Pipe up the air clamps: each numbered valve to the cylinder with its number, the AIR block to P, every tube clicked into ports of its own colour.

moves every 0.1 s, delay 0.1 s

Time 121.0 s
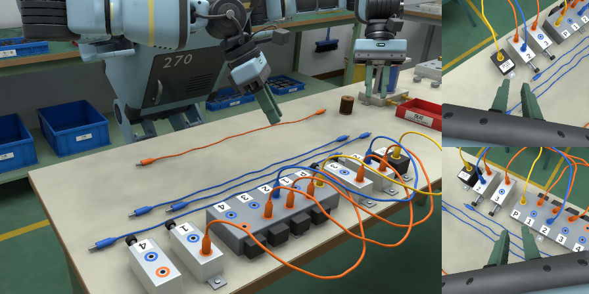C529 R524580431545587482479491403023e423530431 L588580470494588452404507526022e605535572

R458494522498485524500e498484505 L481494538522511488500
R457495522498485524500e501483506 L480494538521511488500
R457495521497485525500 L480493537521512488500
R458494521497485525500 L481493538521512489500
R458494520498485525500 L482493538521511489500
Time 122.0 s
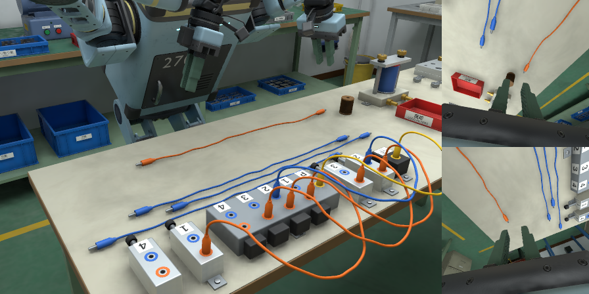C529 R478574453469592476544492410023e424514437 L567573510531592523429506570022e595515560

R476535508492493524500e539503504 L495534522520505484500e481501459
R485548502492496521500e548509505 L500547514517503485500e479507456
R491553498492499516500e548522502 L504553508512501487500e482520457
R495550497494500509500e536530498 L504550504507500492500e490529467
R497544497497500504500e523530497 L503544503503500496500e496529478
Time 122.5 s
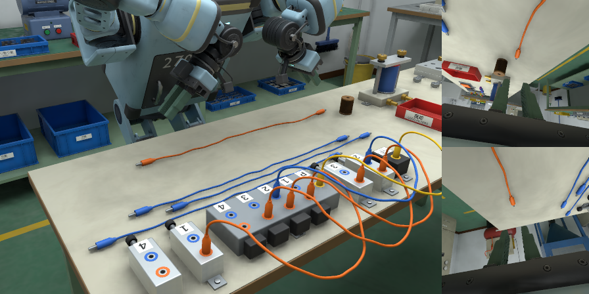C529 R466594456439568460555500417023e445518439 L565592521556568547436500576022e586519538

R498533498 L502533502501500499500e498522487
R498522500500500500500 L501522501
R499511500 L500511501
hold
hold
